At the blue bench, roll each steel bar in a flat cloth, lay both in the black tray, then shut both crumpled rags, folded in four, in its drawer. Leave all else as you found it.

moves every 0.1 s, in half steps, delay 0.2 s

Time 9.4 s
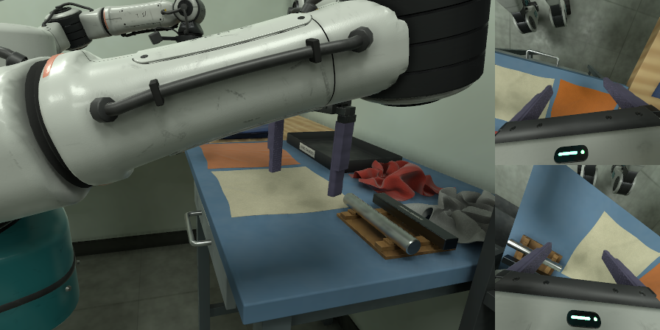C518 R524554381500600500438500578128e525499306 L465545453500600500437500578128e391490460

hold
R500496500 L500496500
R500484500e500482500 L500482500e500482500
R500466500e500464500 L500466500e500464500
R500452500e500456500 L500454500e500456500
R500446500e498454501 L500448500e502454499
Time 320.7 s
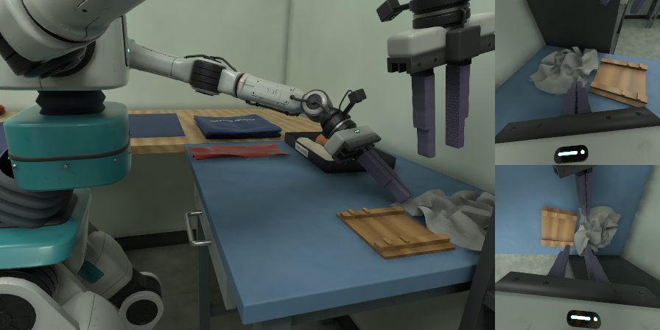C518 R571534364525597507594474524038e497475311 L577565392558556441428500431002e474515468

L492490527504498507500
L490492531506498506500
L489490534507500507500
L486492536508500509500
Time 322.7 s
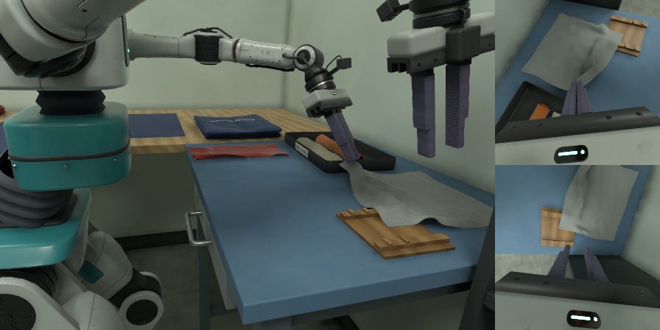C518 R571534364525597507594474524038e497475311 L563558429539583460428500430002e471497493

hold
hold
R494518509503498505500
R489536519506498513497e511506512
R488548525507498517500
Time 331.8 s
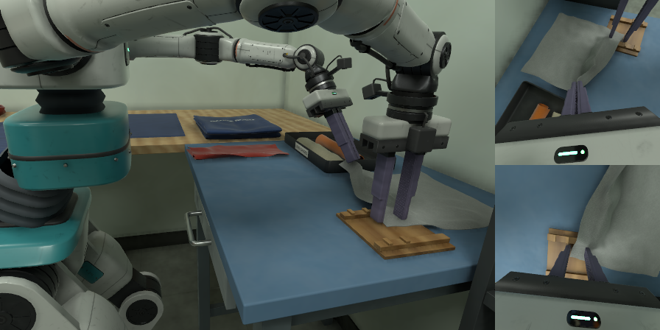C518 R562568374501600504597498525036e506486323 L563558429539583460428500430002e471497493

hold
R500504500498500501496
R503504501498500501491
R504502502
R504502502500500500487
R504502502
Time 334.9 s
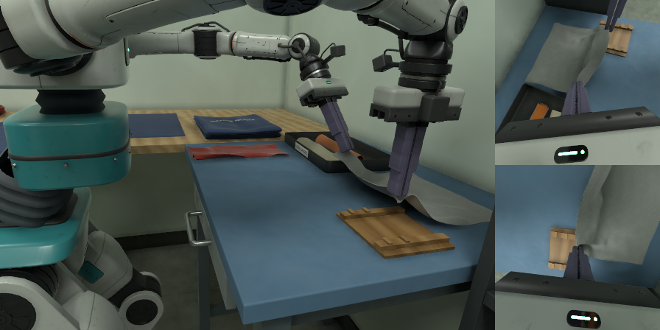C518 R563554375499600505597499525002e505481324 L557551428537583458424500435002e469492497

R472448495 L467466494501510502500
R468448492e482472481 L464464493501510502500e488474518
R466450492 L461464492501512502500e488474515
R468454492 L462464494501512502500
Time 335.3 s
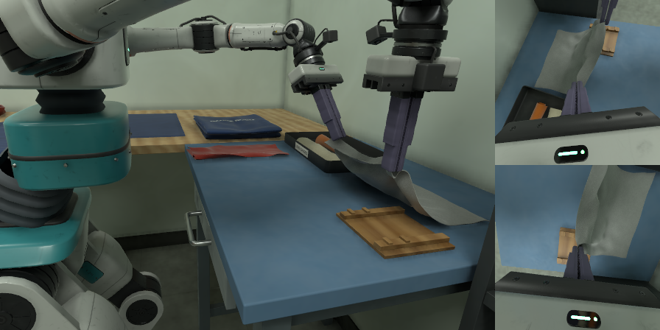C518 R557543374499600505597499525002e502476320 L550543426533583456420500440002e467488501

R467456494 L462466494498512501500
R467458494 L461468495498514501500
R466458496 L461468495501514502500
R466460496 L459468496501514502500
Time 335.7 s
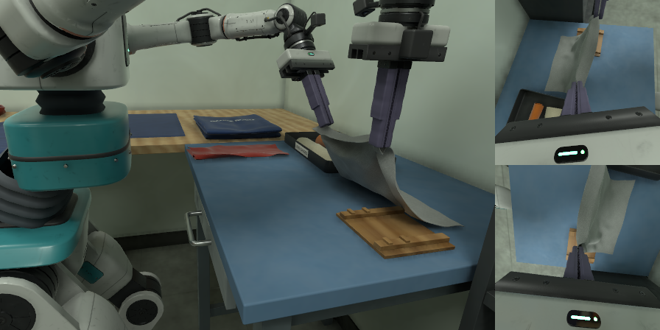C518 R550533372500600505597499525002e498472315 L541536425529583453415500448002e464484505

R464462497 L456470496500514500500
R464464500499500503500 L458472499500514500500
R467466501 L461476500500512500500
R476474500 L468480500498510501500
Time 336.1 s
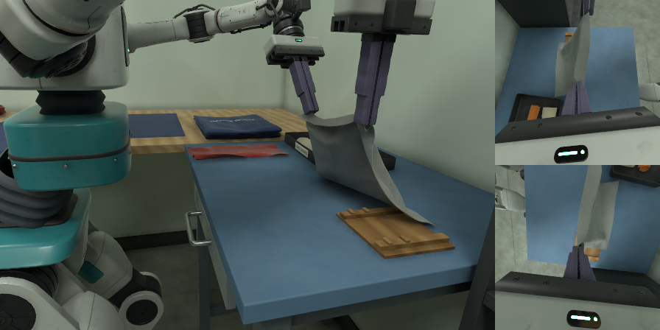C518 R542524372499600505597500525002e495469312 L532529424524584451410500457002e461481508

R480482499 L476484500501508502500
R490490499 L487492499501506502500
hold
R500500500
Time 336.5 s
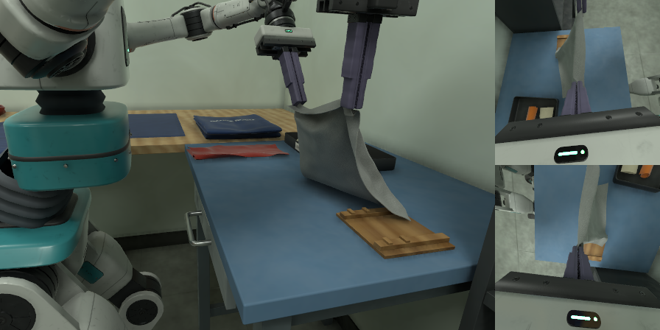C518 R538520372499600505597500525002e494468310 L527525424520584449407500462002e460480510

hold
hold
hold
hold
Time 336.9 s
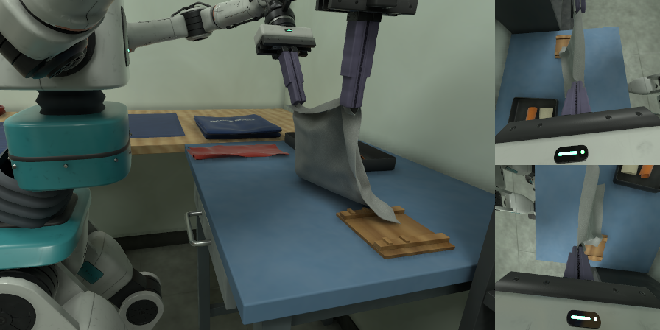C518 R538520372498600505597500525002e494468311 L527526424520584449407500462002e460480510

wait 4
R494502516 L494502516500502500500
R488502532 L487502535500506500500
R484502547e508486523 L483504550500508500500
R481504554e509484528 L482504556500508500500
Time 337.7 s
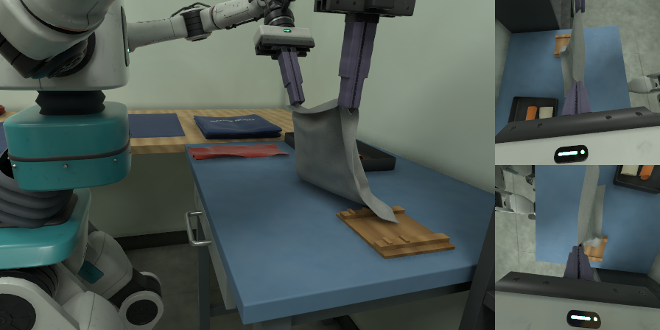C518 R536520376498600505597500525002e495467312 L525526429519584449406500465002e458481513

R479506555e510486529 L480506557500510500500
R480506552 L479506555501510502500
R480508545 L479508548501506502500
R481510537 L480510538500504500500
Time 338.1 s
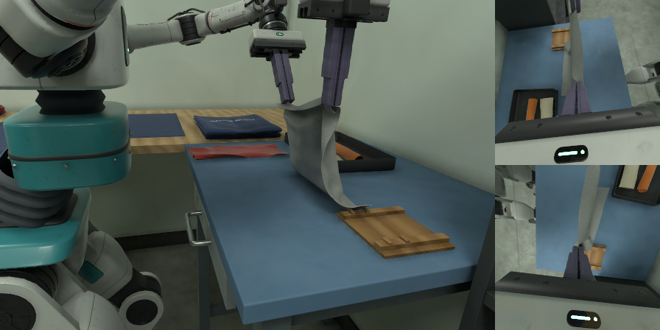C518 R532521387499600504597500525002e497464319 L522527440516584448404500470002e452484520

R479514526 L480514528
R473518518501500502500 L477518520
R469526511499500503500 L472524512498500501500
R464534507501500504500 L468530510497500499500
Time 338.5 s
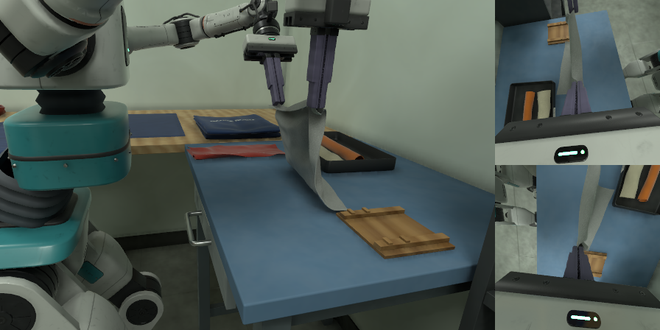C518 R528524393498600505597500525002e498464322 L517530446515583447404500472002e447486526

R462536504499500506500 L467532508
R463534503499500506500 L469532504497502499500e471514522
R468530502 L473526503e477506516
R477522501499500503500e501504497 L481520503498500501500
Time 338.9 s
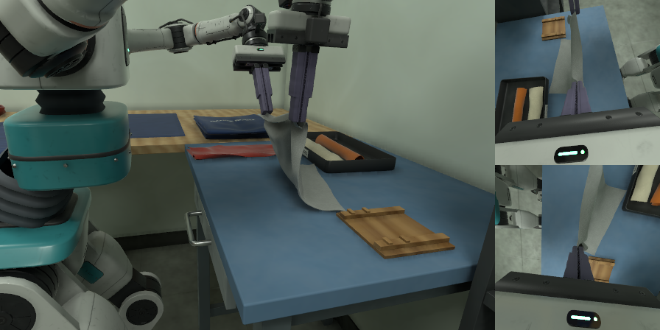C518 R519533395495600504597504525002e499466321 L509537448516582445404500472002e441490531

R487512499e500498500 L488510501
R496504501 L496504501
hold
hold
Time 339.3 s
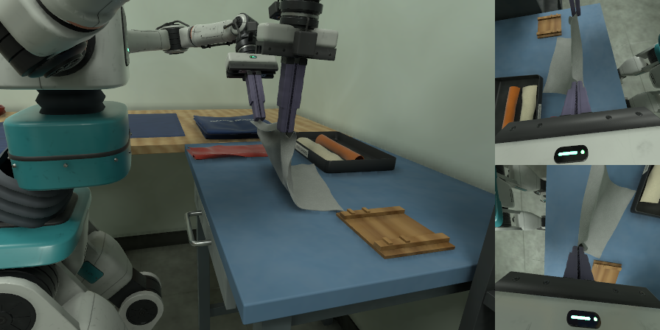C518 R516535395494600504597505525002e499467320 L507539448516582445404500472002e438490532

hold
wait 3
R484512498499502503500 L492510498499502498500
R471528496498504504500 L482522498499504498500
R461538495499504506500 L472532497497506499500
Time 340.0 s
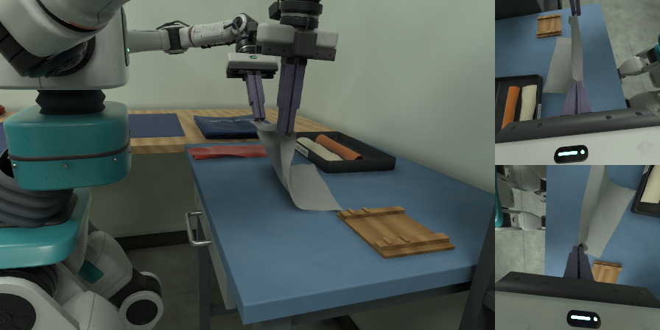C518 R514537394493600503597506524002e499467320 L506541448516582444404500473002e438491533

R453542495499506506500 L469536497497508499500
R449546493497508507500 L466540496497508499500
R449548493497506507500 L465540495497506499500
R452544494497506507500e502508496 L468538495497506499500
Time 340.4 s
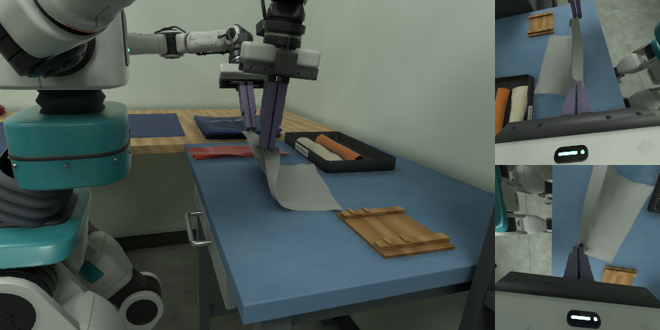C518 R505545393489599502597510520002e499470318 L500548447514581442403500477002e434495535

R455540494497506507500e502504499 L469532494497506499500
R459534494499504506500 L472530495498506501500
R461532492500504507500 L475528495498504501500
R463532491498504508500 L475526495497504499500
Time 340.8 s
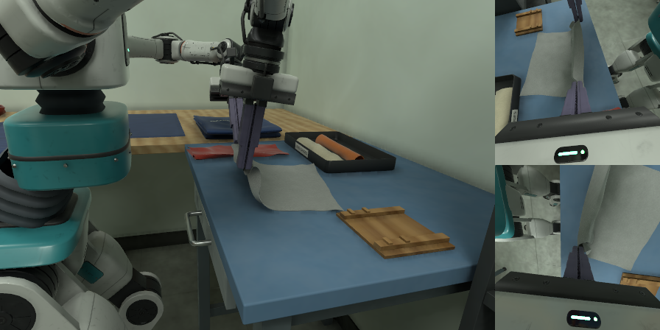C518 R496554392485599501598514516002e500472318 L494555446511579440402500481002e430499537

R463530491497504507500 L472524495497504499500
R463528491497502507500 L475524495496504501500
R466528492497502507500 L478524496
R468526492497502507500 L479520495497502499500
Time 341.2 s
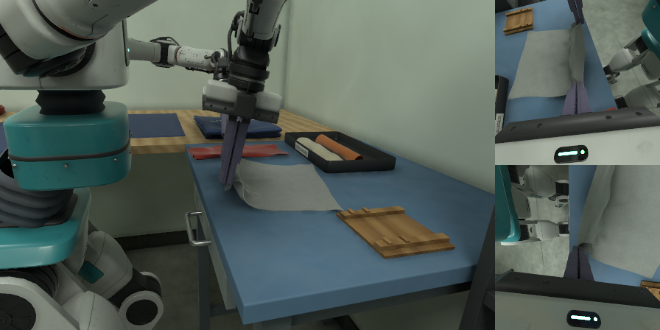C518 R486561390479598500597520513002e501475317 L488561445510578438401499484002e427502538

R472520495499502506500 L481516496497504499500
R478516496501502504500 L483514497
R485514496499502503500 L489512498497502499500
R491508497 L494506499
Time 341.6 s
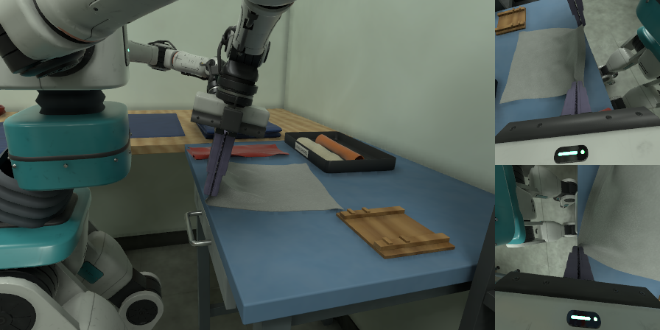C518 R481566389476597500596524511002e502478318 L484565444509577436401500486002e424504539

L497502499
hold
hold
R500500500498500501506 L500500500500500500510
L500500500500500500506
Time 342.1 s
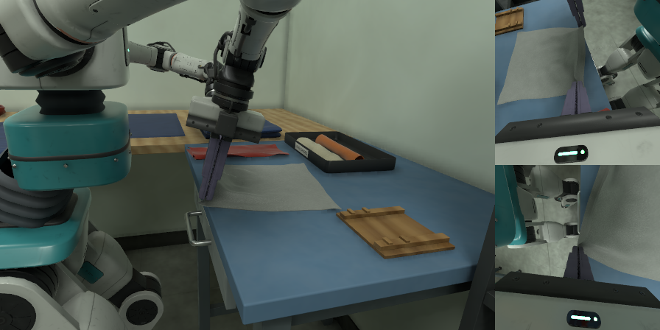C518 R480566389476597499596524511002e502478318 L483566444509576436401500486002e424505539

R500498500500500500500
hold
hold
hold
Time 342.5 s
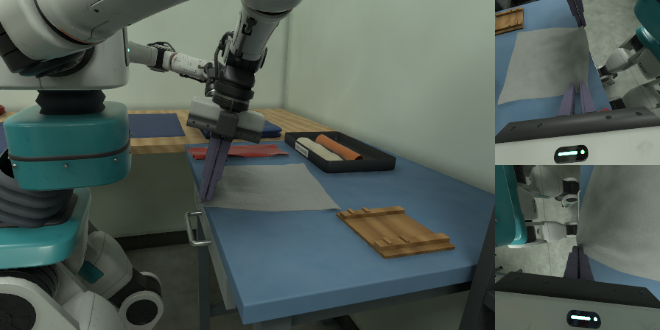C518 R480566389475597499596525511006e502478318 L483566444509576436401500486012e424505539

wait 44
R500500500500500500507 L500500500500500500508
L500498500
hold
hold
R500500500500500500507 L501500502500500500506
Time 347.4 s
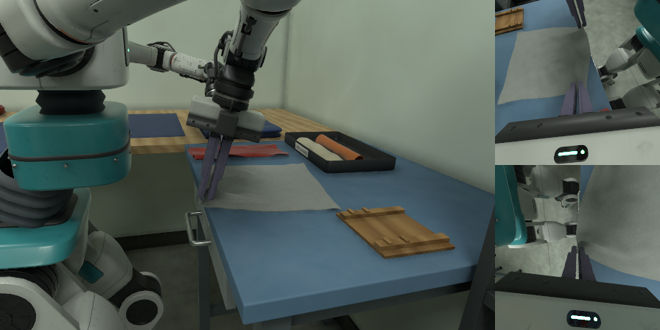C518 R480566389475597499596525511010e502478318 L483565444509576436401500486010e424505539

R500496500 L501496502502500499500
R503492501502500499505 L499492503503500501506
R503488501501500497500 L501488504506500501500
R504484499501500497506 L503484505507500500506
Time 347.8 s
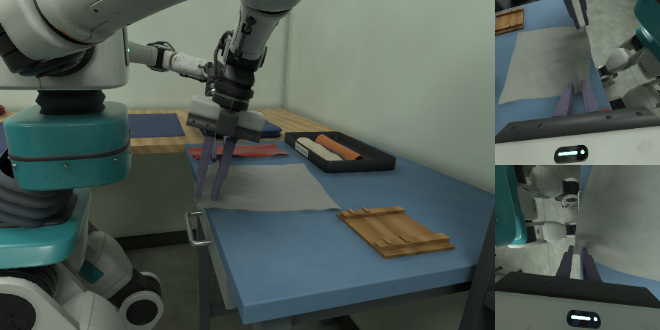C518 R480566389475597499596525511026e502478317 L483565444509577436401500486026e424504539

R512474499502500496500 L508476504510500501500
R521466498506500494505e484484480 L512470504514500503505
R532460498508502494500e478484471 L519462504518500502500
R542458498510502493503 L525460505521502503503
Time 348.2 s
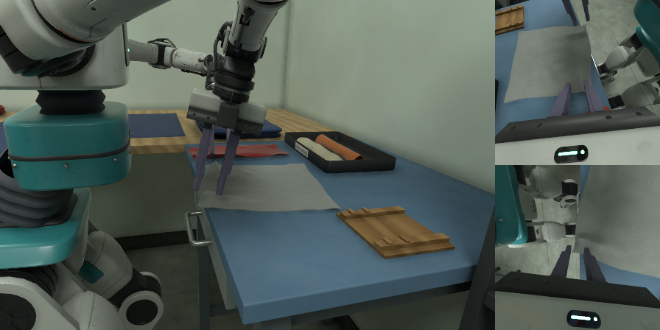C518 R482561389478598501597522511037e499475315 L484560445509581441401500486037e427500538

R548464499512502492500 L528466505522502504500
R546474500512500492500 L529476504522502504500
R546488500509500492500 L531490503521502503500
R548498499508500490503 L534500504518502502503e545472467
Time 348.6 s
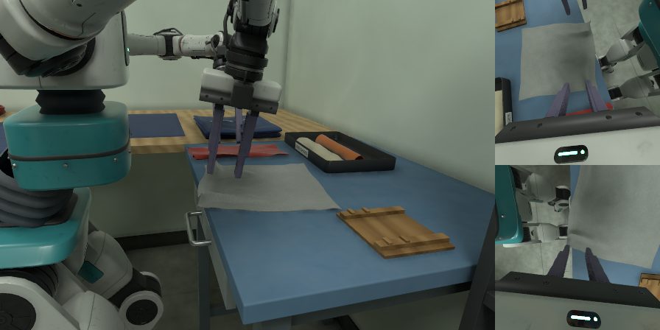C518 R491553388484598509598515511039e495475308 L490553446506589455401500487040e438493533

R549504501508502490500 L537506504517502500500
R549508501508502490500 L537506504517502500500
R547508502508500490500 L536508503517500500500
R544508501508500490500 L533508502516500502500
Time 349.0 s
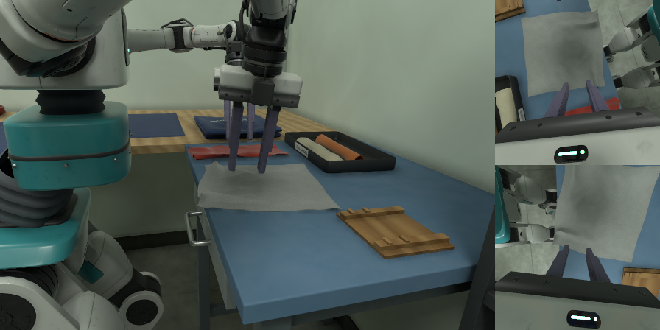C518 R502552388490598515599508512042e493477305 L497553447504594467401500489043e447488526

R537506501506500491500 L527506501513500501500
R527504501506500494500 L520504501510500501500
R514502500 L513502501
Re498492501
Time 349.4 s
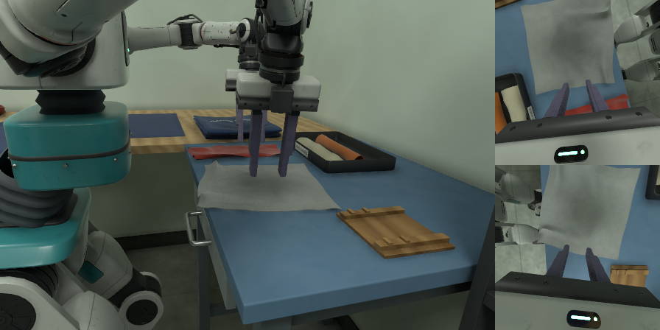C518 R511554388497598520599501512042e493479303 L504554447502597478401500489043e454486519

R501500502
hold
hold
hold
